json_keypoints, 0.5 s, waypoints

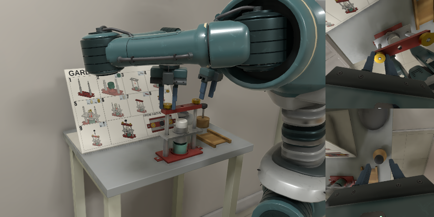R 432 -308 138, 14 3 -99, -15 -99 -5, 52. L 382 39 188, 0 0 -100, -84 -55 0, 28. Base. Camera -137 752 473, 57 -76 -32, -79 -61 3
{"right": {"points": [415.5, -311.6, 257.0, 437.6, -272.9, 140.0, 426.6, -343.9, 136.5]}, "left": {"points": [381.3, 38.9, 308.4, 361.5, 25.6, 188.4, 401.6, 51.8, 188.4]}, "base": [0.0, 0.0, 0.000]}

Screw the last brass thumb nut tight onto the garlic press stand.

{"right": {"points": [415.5, -311.7, 257.1, 437.6, -273.1, 140.0, 426.6, -344.0, 136.5]}, "left": {"points": [380.8, 37.4, 308.4, 371.9, 43.1, 188.4, 389.4, 33.4, 188.3]}}
